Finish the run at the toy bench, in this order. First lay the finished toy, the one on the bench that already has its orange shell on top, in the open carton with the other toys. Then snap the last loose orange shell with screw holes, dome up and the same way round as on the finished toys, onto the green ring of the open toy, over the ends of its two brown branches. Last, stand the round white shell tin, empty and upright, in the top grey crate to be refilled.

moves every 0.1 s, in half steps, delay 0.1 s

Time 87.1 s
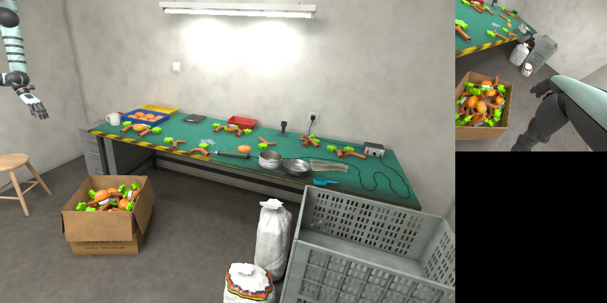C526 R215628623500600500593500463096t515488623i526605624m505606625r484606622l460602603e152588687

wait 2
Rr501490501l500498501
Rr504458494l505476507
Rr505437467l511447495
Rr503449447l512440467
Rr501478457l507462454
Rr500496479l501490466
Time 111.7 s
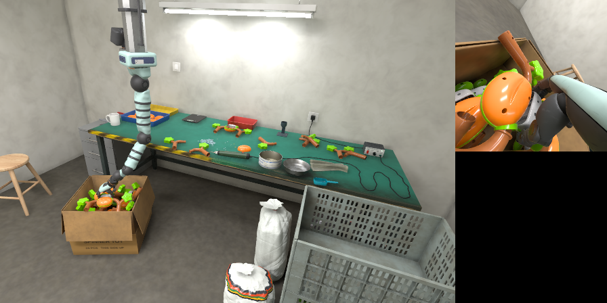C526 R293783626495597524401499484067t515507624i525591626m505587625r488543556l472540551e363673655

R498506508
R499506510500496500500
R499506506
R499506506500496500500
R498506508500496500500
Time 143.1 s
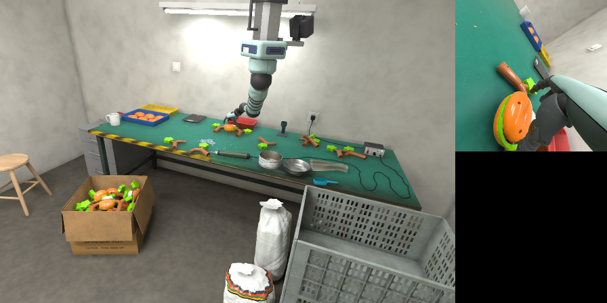C526 R516677760506593536411489545080t512480620i526605624m505545563r488543556l472540551e550614656

Rt500501500i500502499
R501500499i500502499
hold
Ri500499500
hold
Ri500499501
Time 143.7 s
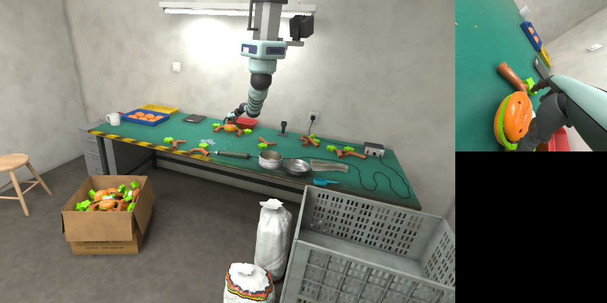C526 R517677760506593536411488545079t512481620i526606623m505545563r488543556l472540551e550614655

R497502503499500499500i500498501
R493508507494502494500i500499500
R488512508492504491500i500502499
R490516504490504493500i500502500
R493518501i500499500
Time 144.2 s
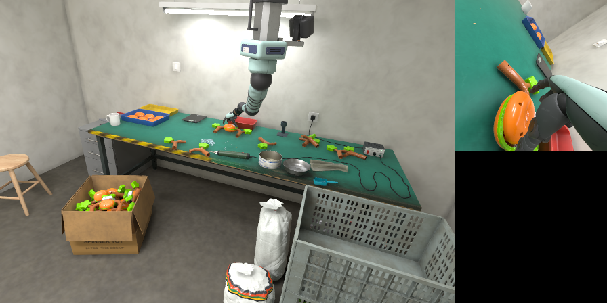C526 R515679761511594532412494547080t512481620i526606623m505545563r488543556l472540551e548612658

R497518500499500499500i500501500
R500514497i500503499
R500508497i500501500
Ri500502499
Ri500502499
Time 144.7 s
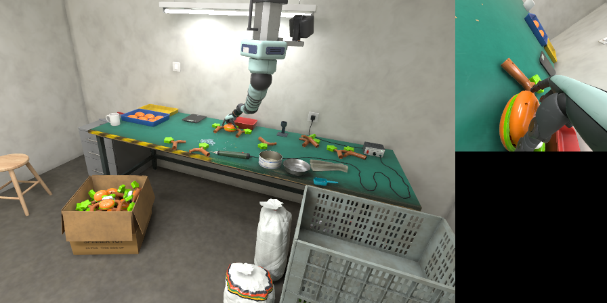C526 R515682760512595530412496547080t512481620i526608623m505545563r488543556l472540551e546609660

Ri500502499
Rt503510504i499488503m500499512r500497510l501497509
Rt503514504i498484503
Rt502516504i498483503m500500509
Rt501510502i500496501
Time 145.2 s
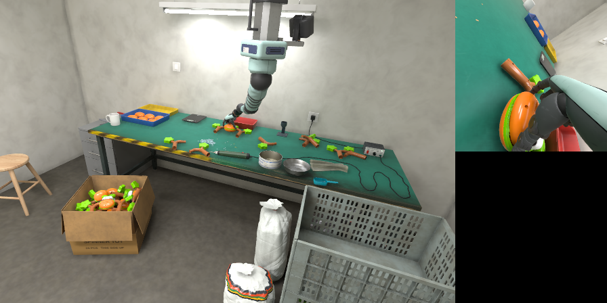C526 R514682760512594530412496547067t514490622i525599625m505543574r489540565l473537559e546609660

Rt501507503i500493502
Rt501508504i499489502m500500497r500500498l500500498
Ri499488502r500500497
Rm500500497l500500497
Rt501511503i499489502m500500497r500500497
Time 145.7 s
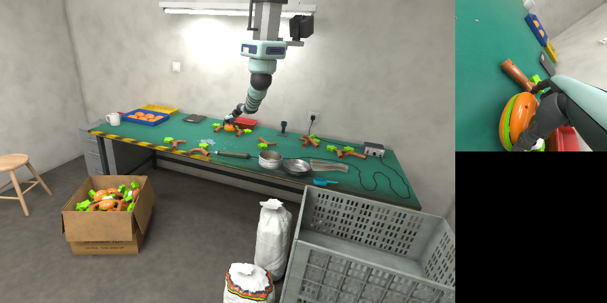C526 R514682760512594530412496547067t514490623i525599625m505544571r489540563l473537557e546609660

Ri499488502m500500497r500500497l500500498
R500500500m500500497l500500498
R500498500m500500497r500501498l500500498
R501496499501500499500
R503496497506498497500t501512503i499487502m500501497r500501498l500501498
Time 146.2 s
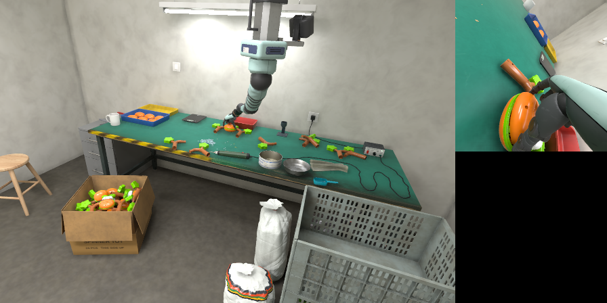C526 R515682760513594531412496547066t514490624i525599625m505544567r488541559l473537554e546610659

R503496494509496497500
R503496494509496497500t501514503i499485502m500501498r500501498
Rm500500498r500501498l500501499
hold
R501498501
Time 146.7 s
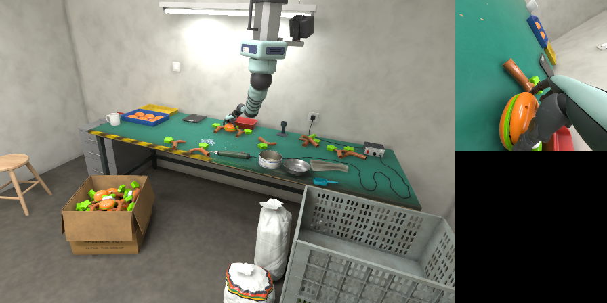C526 R515681760513592536411495545067t514490624i525599626m505545563r488542557l473539552e546615655

Rr500501499l500501499
hold
R500496500
R501492501
R501490501
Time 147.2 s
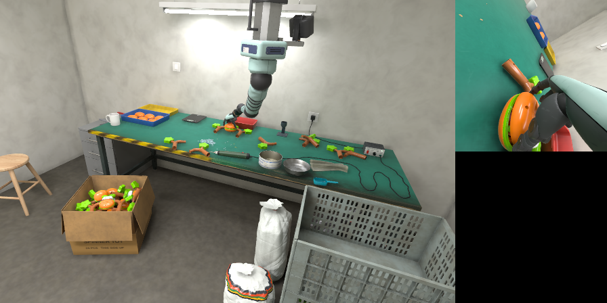C526 R515680760513592536411495545067t513490624i525599626m505545563r488543556l472540551e547615655

R501488501
R503488500503502503500
R504492499
R504496499
R503498500
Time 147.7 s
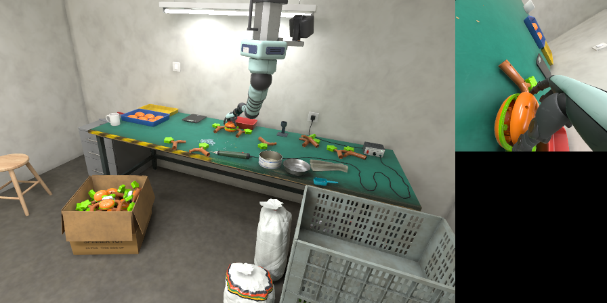C526 R516678760512592537411494546067t513490624i525599626m505545563r488543556l472540551e547616654

hold
hold
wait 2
R499502499
R497506497501502499500
R499510496
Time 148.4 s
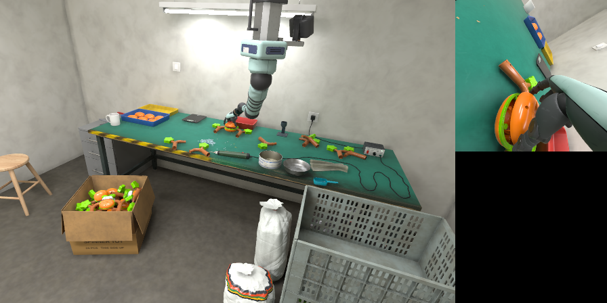C526 R516678760513592537412494546067t513490624i525599626m505545563r488543556l472540551e547617653

R499510496
R501510501
R500510500
R499508499
R499510499
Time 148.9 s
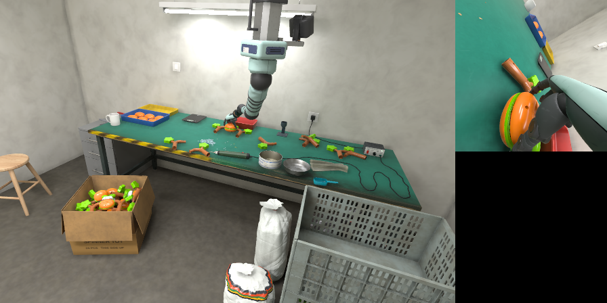C526 R516681759513592537412494547067t513490624i525599626m505545563r488543556l472540551e547617653

R499510499
R500500500
hold
hold
Rt503514503l500500499
hold
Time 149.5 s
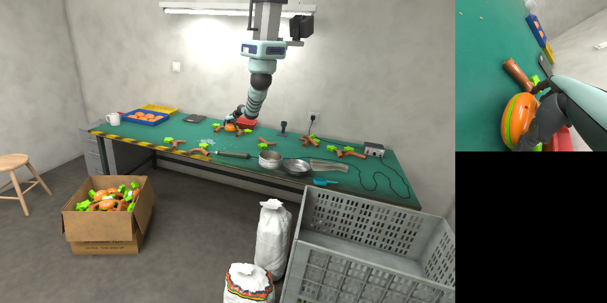C526 R516681759513592537412494547067t513490623i525598626m505545563r488543556l472540551e547617653

hold
Rt502515504
R500504500t502526504i498475501m500500501r500499501l500500501
R499510499t502537504i497465499
R500514497i497465499
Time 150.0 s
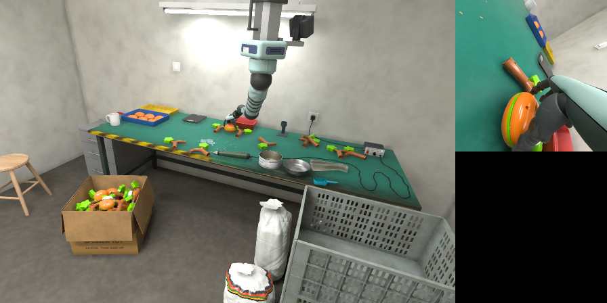C526 R516682759513592538412494547066t513490623i525597626m505545564r488542556l472540551e547617653

R499520496m500500499r500501500
R502524496t505538504l500500499
R502528493t504538504i497466499
R502532493
R502534493
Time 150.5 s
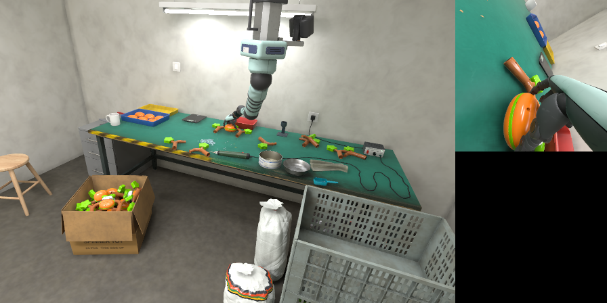C526 R515683759514591538412494547067t508489623i525596626m505545563r488543556l472540551e546617653

R503534492
R502536490
hold
R505536490
R505536490
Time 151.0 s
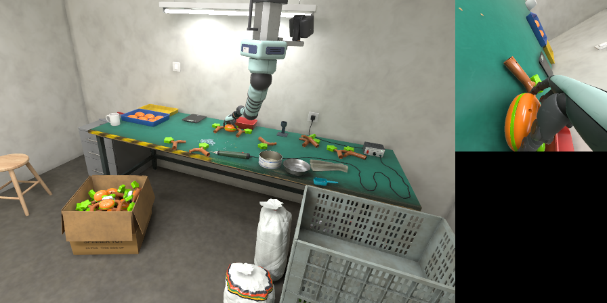C526 R515683759514591539412494547067t506488622i525595626m505545563r488543556l472540550e546618652

hold
Rt509541505i497466498r500500499
R505540490t509545504i497462497
R505544487t509546504i497461497
R505544487
R502540490
R503544489
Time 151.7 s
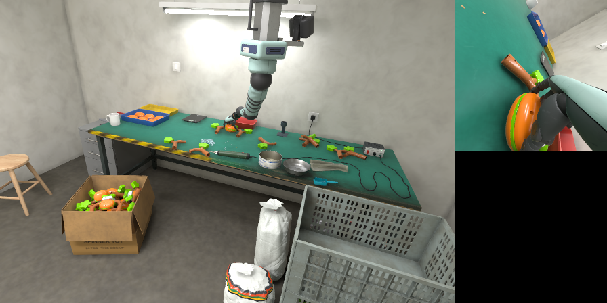C526 R515685759515591538412494547068t504485621i525592626m505545562r488543555l472540550e546617653

R505546487
R505548485
hold
R506548486
hold
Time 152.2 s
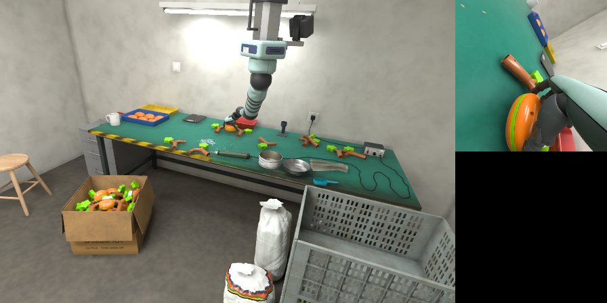C526 R514685759515591539412494547069t503484620i524591626m505544561r488543555l472540550e545618652

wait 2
R507540487t511545507i497469497m500501501
R509532489t511538508i498476499
R510524490t511533508i498480500
R509518492t511529507i499483500
Rt510526507i499485501
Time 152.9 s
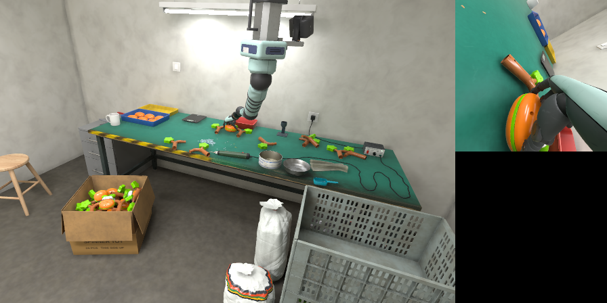C526 R515685759515591538412495547069t505485621i525593626m505545562r488543555l472540550e546618653

Rt509523506i499486501
R503520492t508522506i499487501
Rt508521506i499487501
Rt500496498i500498501
Rt499492497i501505499
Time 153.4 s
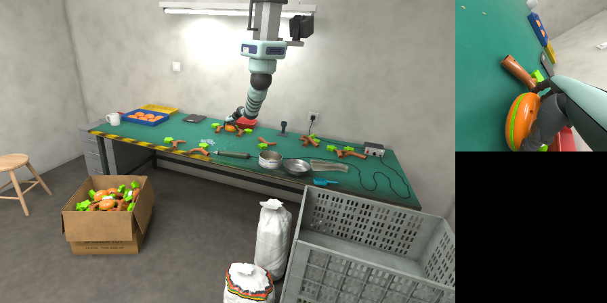C526 R515685759514591538412494547071t507485621i525595626m505546563r488543555l472540550e546617653

Rt499490496i501506499
Rt499495498
Rt499499499i500504499
Rt500502501
Rt500502501
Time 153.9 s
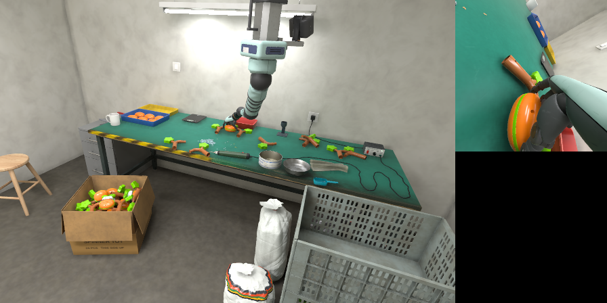C526 R515686759513591538412493546078t506481619i526602625m505546563r488543555l472540550e546617653

Rt501502501
hold
hold
R506508494t501504501
R504500496t501505502e501486501
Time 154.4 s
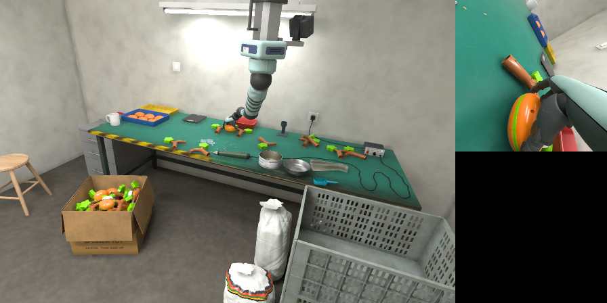C526 R515686759513592538412493546079t506480619i526602625m505546563r488543555l472540550e546617653

R503484497t501506502e500468503
R500466500t500504502e501458501
R499452501t500502501i500501500e501460499
R501450499i500502500e502464496
R500514500i500502499e498488507
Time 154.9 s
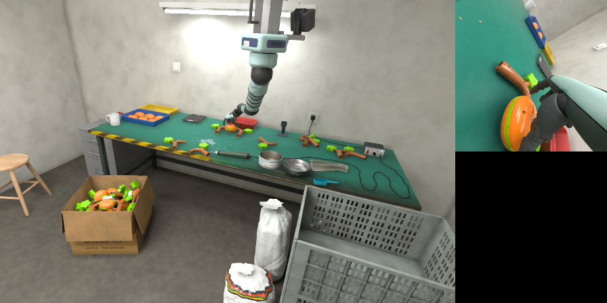C526 R516677758513592537412494547074t507486621i526603625m505545562r488543555l472540550e546610653

Ri500504499e498524504
hold
hold
Ri500504498
R500500500i500504498
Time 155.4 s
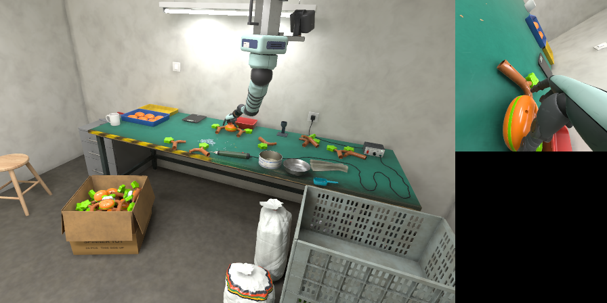C526 R516680758513592537412494547076t507486621i526608623m505545562r488543555l472540550e546611653

R500492500i500503499e500490500
R500476500i500499500e500476500
R500462500i500499500e500464500
R500452500i500501499e500462497
R500450500i500498501e500464497
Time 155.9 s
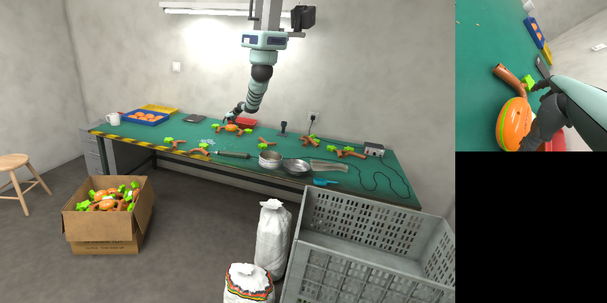C526 R516672758513592537412494547077t507486621i526610622m505545562r488543555l472540550e546604653

R501460499i500498501e501462499
R501462499e500460500
R500462500e500458500
R499460501e500460500
R500462500e500462500
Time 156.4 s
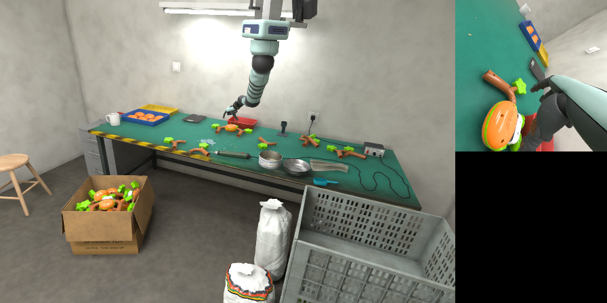C526 R516661758513592537412494547076t507486621i526608623m505545562r488543555l472540550e546594653

R500464500e500462500
R500464500e500462500
R500464500e500462500
R500472500e499458501
R500486500e500468503
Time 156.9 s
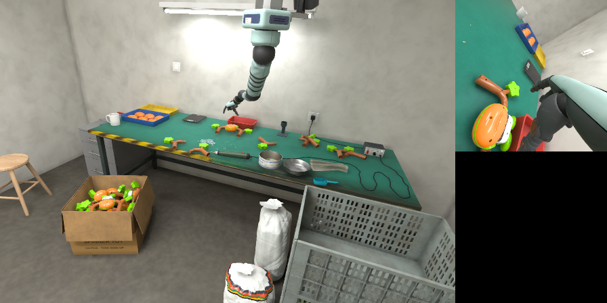C526 R516651758513592537412494547076t507486621i526608623m505545562r488543555l472540550e546583653

Re499488501
hold
hold
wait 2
Rm500500502
Rt503501501i500499501m500496514r500500501
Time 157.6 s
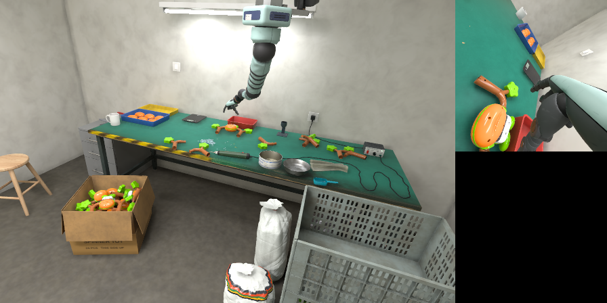C526 R516651758513592537412494547076t507486621i526608623m505545563r488543555l472540550e546581653

Rt506501501i500498501m500510544r500498504l500499502
Rt507502502m500540558r500499505l500499504
Rt506501501i500498501m500558544r500497507l500499506
Rt503501501m500547519r500498507l500500506
Rm500523502r500499505l500499505
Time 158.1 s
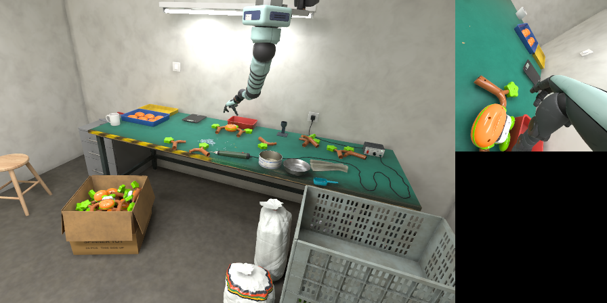C526 R516651758513592537412494547095t515488623i526607624m505588625r489540562l473539555e546581653

Rm500512500
R501500499t500501500i500499500m500500499
R523508492496510501500t500504501i500496501m500494500
R554518484490522504500t500508501i499493501m500489500
R573524478487530504500t500510501i499491501m500489500
